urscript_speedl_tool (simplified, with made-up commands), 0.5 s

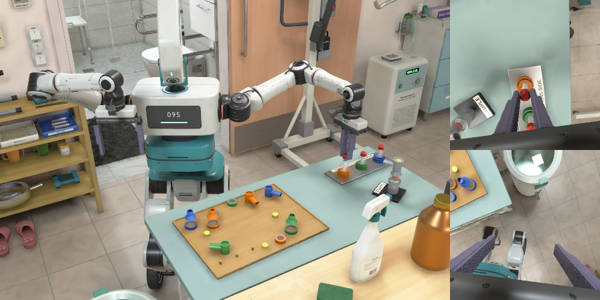R -376 805 1412, 0 100 0, -100 0 4, 128. L 451 927 1564, 0 100 0, -51 0 86, 23. Base. Camera 1030, -1 50 87, 100 2 0

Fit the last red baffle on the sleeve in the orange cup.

right: speedl(in_tool([0.000, 0.000, 0.000, 0.00, 0.00, 0.00]), a=5)
right: rq_move(0)
left: speedl(in_tool([0.001, 0.002, 0.022, 0.00, 0.00, 0.00]), a=5)
left: rq_move(220)
set_base([0.000, 0.000, 0.000])
